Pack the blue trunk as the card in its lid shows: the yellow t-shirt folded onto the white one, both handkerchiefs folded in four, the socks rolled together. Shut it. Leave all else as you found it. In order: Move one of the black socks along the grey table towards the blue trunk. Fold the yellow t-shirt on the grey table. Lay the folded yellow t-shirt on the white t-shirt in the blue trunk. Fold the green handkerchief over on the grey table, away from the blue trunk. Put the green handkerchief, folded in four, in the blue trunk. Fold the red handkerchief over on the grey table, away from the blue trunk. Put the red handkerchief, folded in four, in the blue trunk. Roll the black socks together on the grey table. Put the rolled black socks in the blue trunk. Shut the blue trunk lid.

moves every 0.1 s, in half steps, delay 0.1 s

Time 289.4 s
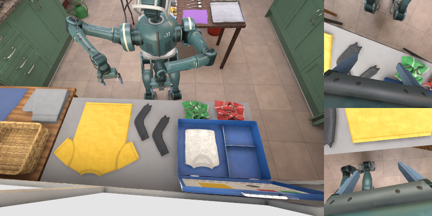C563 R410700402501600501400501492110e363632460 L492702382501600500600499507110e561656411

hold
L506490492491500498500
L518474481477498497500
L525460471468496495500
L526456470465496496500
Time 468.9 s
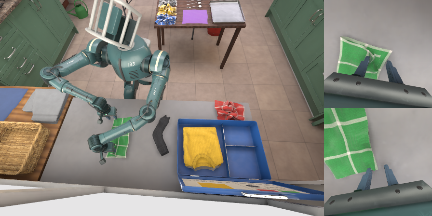C563 R404733352500600500400500496035e340652382 L409735295501600500400501496048e475677332

hold
R500474500 L500474500
R497448500 L500448500
R497434500 L499432502
R497436500 L499436502
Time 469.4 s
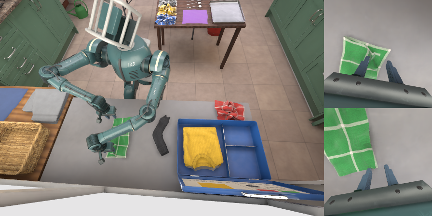C563 R404726352500600500400500496035e339648384 L409728295501600500400501496048e475673332

R497436500e499464514 L499436502
R497440500 L499440502
R500460500 L499462502
L500488500
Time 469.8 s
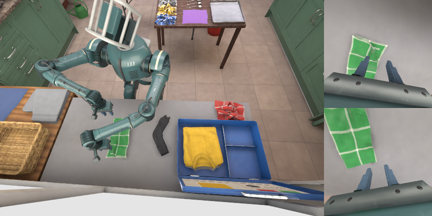C563 R404715352500600500400500496035e339643386 L409716295501600500400501496048e474668332

hold
hold
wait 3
R500502500
hold
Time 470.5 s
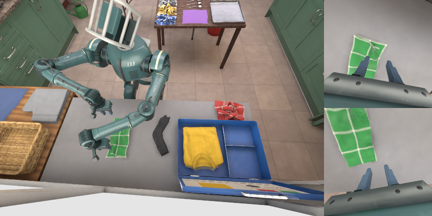C563 R404713352500600500400500496035e339642387 L409715295501600500400501496048e474667332

hold
hold
L504510501499486502496
L507522501499474502493
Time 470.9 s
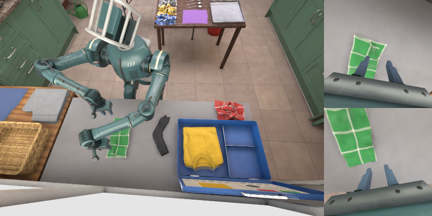C563 R404713352500600500400500496035e339642387 L409715296501600500400501495048e474667332

L510528500500468500500
L512528501500468500496
L512528501500466500500
L512528501502466501497
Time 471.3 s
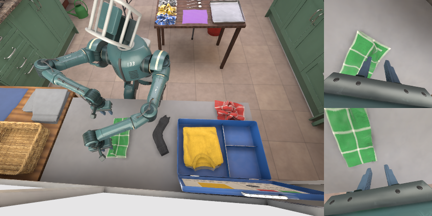C563 R404713352500600500400500496035e339642387 L411720296500600500404500473037e477670331

L509528502502468501500
L510528503500468500496
L512528501500468500500
L512528501500470500500
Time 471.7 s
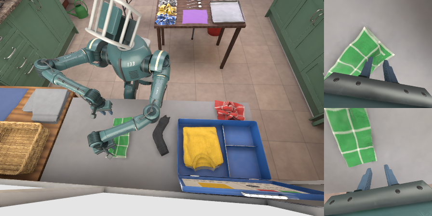C563 R404713352500600500400500496035e339642387 L414727296500600500415500448030e481674330

L506528502500480500500
L502528501
L500530500
L500528497
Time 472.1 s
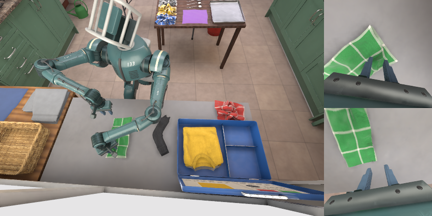C563 R404713352500600500400500496035e339642387 L414733297500600500420500440030e482677331

L500518497
hold
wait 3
L499502502
L500504500
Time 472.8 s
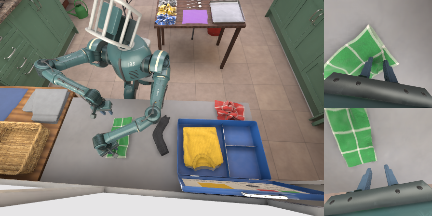C563 R404713352500600500400500496035e339642387 L414735296500600500420500441030e481678331

L502504501
L500504500
L500504500
L500504500
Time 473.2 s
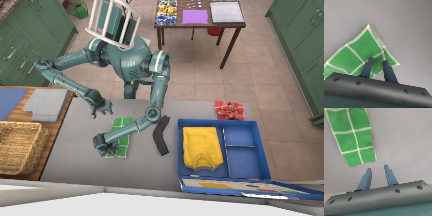C563 R404713352500600500400500496035e339642387 L414736296500600500420500441030e481679331

L500504500
L500504500
L500504500
hold
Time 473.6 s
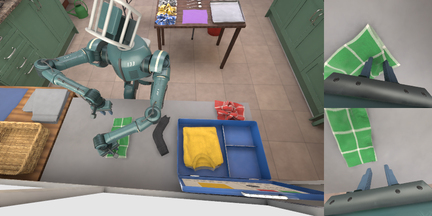C563 R404713352500600500400500496035e339642387 L414737296500600500420500441030e482679331

L500504500
hold
L498504499
L497504498500500500505
L495504496
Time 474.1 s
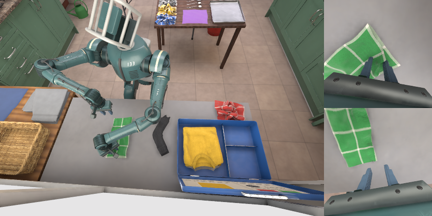C563 R404713352500600500400500496035e339642387 L414737296500600500420500441031e481679331

L495502496499500502508
L495502496
L495504496500500500505
L494504495
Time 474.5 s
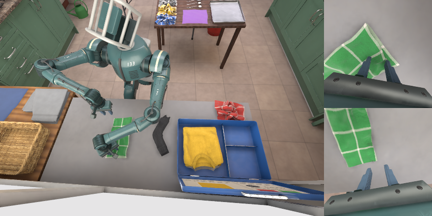C563 R404713352500600500400500496035e339642387 L413737295500600499419500441044e480679331

L495504496500500500504
L495502496
L495502496500500500505
L495504496
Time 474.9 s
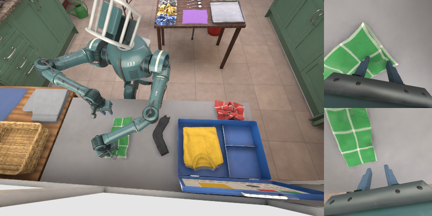C563 R404713352500600500400500496035e339642387 L412737295500600500419500441053e478679332

L497504498500500500504
hold
L498502499
hold
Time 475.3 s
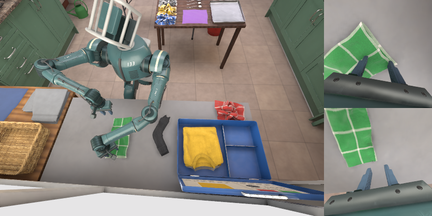C563 R404713352500600500400500496035e339642387 L412737294500600500419500441057e477679332

L498504499
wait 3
L500484500
L500464500
L500452500499500502500
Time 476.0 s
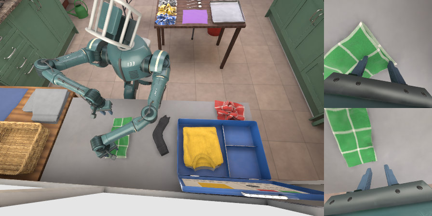C563 R404713352500600500400500496035e339642387 L412736294501600500419500441057e477678332

R496498502 L502454501499502502500
R483496509 L502468507500516500500
R470492519 L503482512500530500500
R460488525 L505492516500536500500
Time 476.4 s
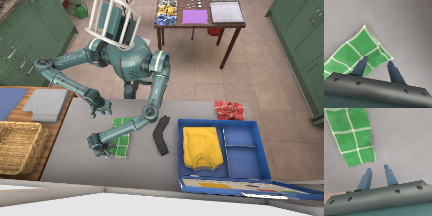C563 R402713353500600500400500496035e338642388 L412728295500600499417499444057e478674331

R459488526 L506492515500538500500
R460488525 L506492515500538500500
R460488525 L505492516500538500500
R460488525 L505494516500538500500
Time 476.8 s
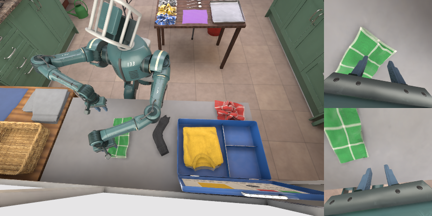C563 R394710358500600500400500496035e330642396 L413726298499600500405499469057e482673330

R459490524e471496543 L506494515501538498500
R459490524 L506492515501538498500
R460488525 L505492516500538500500
R460488525 L505492516500538500500
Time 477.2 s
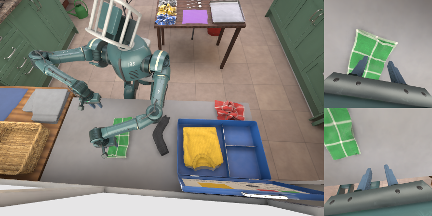C563 R386708363500600500400500496035e324642405 L414724301500600500400500496057e484673330

R460488525 L506492515500536500500
R460488525502502501500 L506492515500536500500
R459488526 L505492514500538500500
R459488524 L503492515500538500500
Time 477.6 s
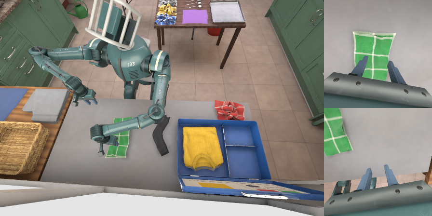C563 R376705369500600500400500496035e317644417 L415722305499600500403499526057e487672329

R459490524 L505492516498538499503
R460490525 L505492516500538500500
R459488526 L506492515500538500500
R458488525 L506492515500536500500
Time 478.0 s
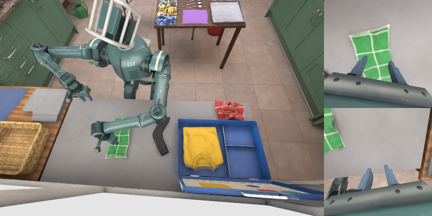C563 R369703374500600500400500496035e314647425 L416721308500600500413500549060e489671329

R459488524 L506492515500536500500
R460488525 L505494516500538500500
R460490525 L505494516500538500500
R460490525 L505492516500538500500
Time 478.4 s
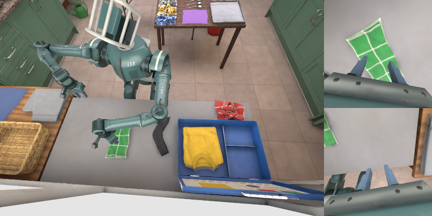C563 R360701379500600500400500496035e311651435 L417719311499600500429499571060e491671329

R460488525 L506492515500538500500
R460488525 L506492515500538500500
R459488524 L506492515501538498500
R459488524 L503492515501538498500
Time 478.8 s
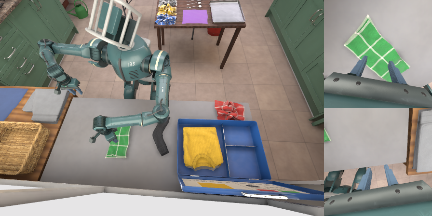C563 R352698384500600500400500496035e310655445 L418717314499600500451499587060e493670329

R460488525500502500500 L503492515500536500500
R460490525 L505492516500536500500
R459490526 L506492515500538500500
R458488525 L506492515500538500500
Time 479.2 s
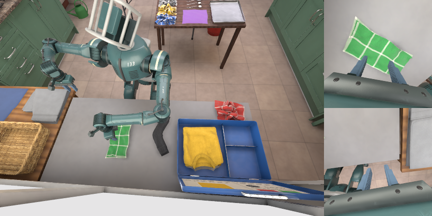C563 R343696390500600500400500497035e311661456 L419715318500600501480499598060e494669329

R462488523 L506492515500534500500
R476494514502500501500 L503496510500522500500
hold
hold
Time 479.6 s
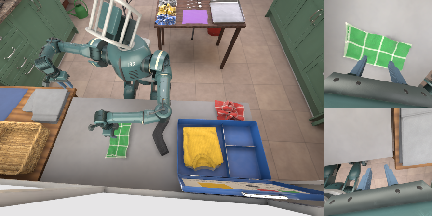C563 R336694393500600500400500497035e311664460 L420714320500600501500499600060e495669329

hold
L500528500498500499500
L498556499
L497572500500502500500
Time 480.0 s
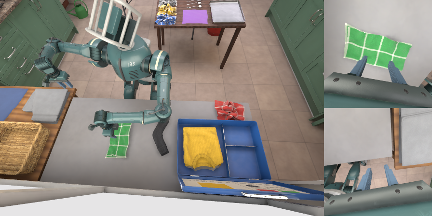C563 R336694393500600500400500497035e311664460 L420716320500600500500500600060e495669329

L497568500
L498554499
L501538498
L500532500
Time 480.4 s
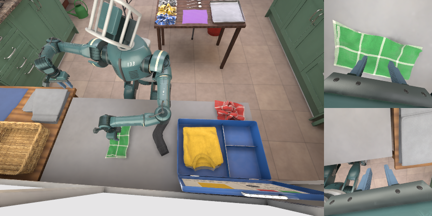C563 R336694393500600500400500497035e311664460 L420730320500600500501500600060e495676329

L500528500
L498518499
hold
hold
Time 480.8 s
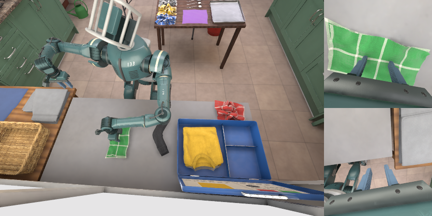C563 R336694393500600500400500497035e311664460 L420735320500600500501500600060e495679330

hold
L500502500
L500504500
L502508501
L500508500
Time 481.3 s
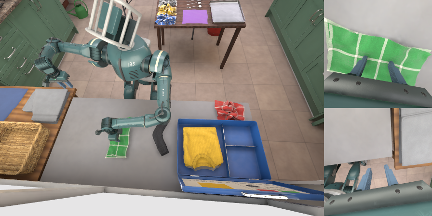C563 R336694393500600500400500497035e311664460 L420736320500600500501500600060e495679330

L500508500
L500508500
L500508500
R500500500 L500510500
hold
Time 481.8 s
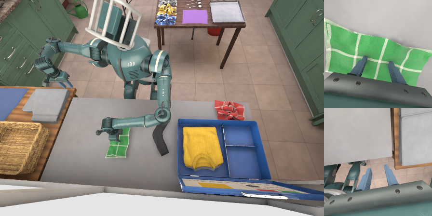C563 R336694394500600500400500497035e311664460 L420737320500600500501500600060e495680330

L500508500
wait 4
L500506500500500500495
hold
hold
L502508501
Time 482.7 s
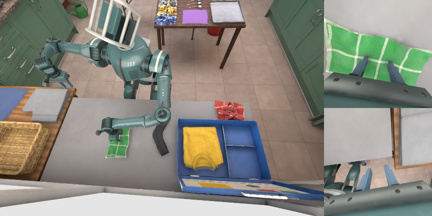C563 R336694394500600500400500497035e311664460 L420737320500600500501500600055e495680330

L500508500500500500495
hold
hold
hold
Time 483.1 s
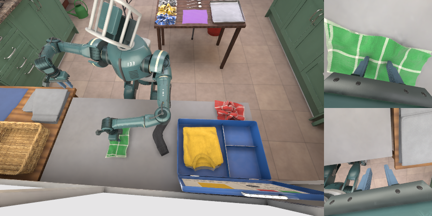C563 R336694394500600500400500497035e311664460 L420737320500600500501500600050e495680330

L500508500500500500496
hold
hold
L502506501
L502506501500500500495
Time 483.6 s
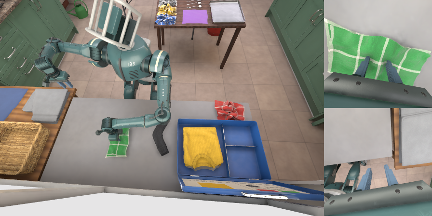C563 R336694394500600500400500497035e311664460 L420737320500600500501500600047e495680330

L500508500
hold
hold
L501508498500500500495
hold
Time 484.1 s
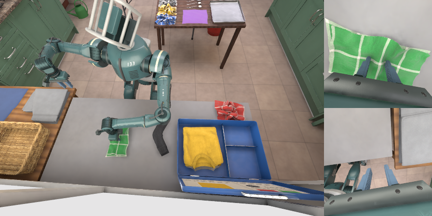C563 R336694394500600500400500497035e311664460 L420737320500600500501500600042e495680330

hold
hold
L502508501500500500495
hold
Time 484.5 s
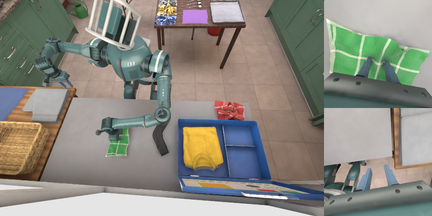C563 R336694394500600500400500497035e311664460 L420737320500600500501500600033e495680330

hold
hold
L501508498500500500496
hold
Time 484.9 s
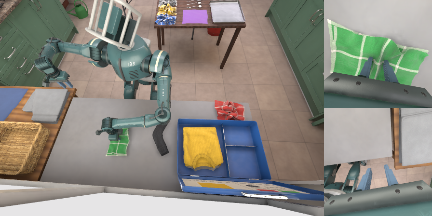C563 R336694394500600500400500497035e311664460 L420737320500600500501500600029e495680330

hold
hold
L502508501500500500495
hold
hold
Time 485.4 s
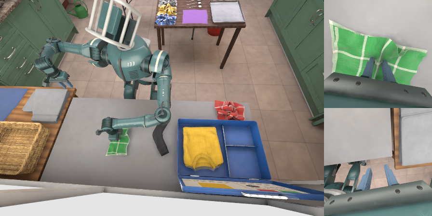C563 R336694394500600500400500497035e311664460 L420737320500600500501500600024e495680330

hold
L501508498501500498495
hold
hold
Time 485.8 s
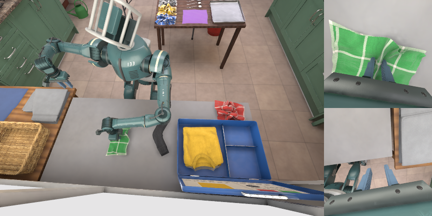C563 R336694394500600500400500497035e311664460 L420737320500600500501500600019e495680330

hold
L500508500500500500495
hold
hold
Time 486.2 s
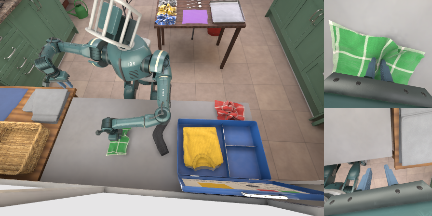C563 R336694394500600500400500497035e311664460 L420737320500600500501500600014e495680330

hold
L502508501500500500493
L502508501500500500493
hold
hold
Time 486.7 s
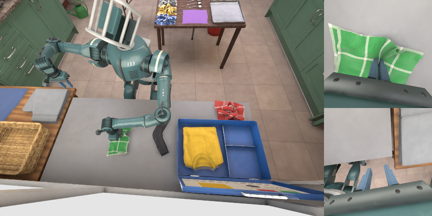C563 R336694394500600500400500497035e311664460 L420737320500600500501500600005e495680330

L501510498
hold
L503508500
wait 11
L500510500
hold
L503508500
hold
hold
hold
hold
hold
hold
hold
hold
L502510501
hold
hold
L503508500
hold
hold
hold
hold
hold
hold
L500510500
hold
L503508500
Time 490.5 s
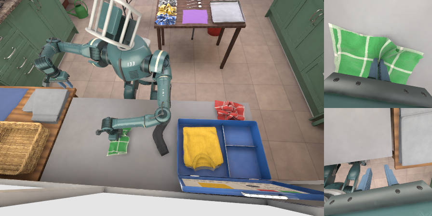C563 R336694394500600500400500497035e311664460 L420737320500600500501500600005e495680330

hold
hold
hold
hold
hold
L502510501
hold
hold
L503508500
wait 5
L500506500
L502504501
hold
L501504498500500500495
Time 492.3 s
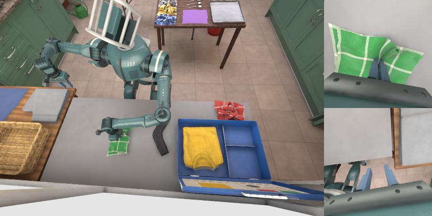C563 R336694393500600500400500497035e311664460 L420737320500600500501500600005e495680330

hold
hold
L502504501
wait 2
L500486500
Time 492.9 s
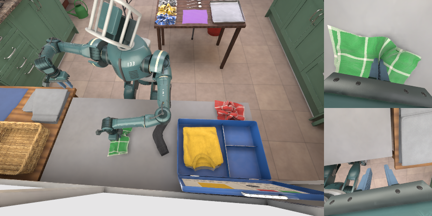C563 R336694393500600500400500497035e311664460 L420737320500600500501500600003e495680330

L500468500
L500456500
L502456501
L500456500
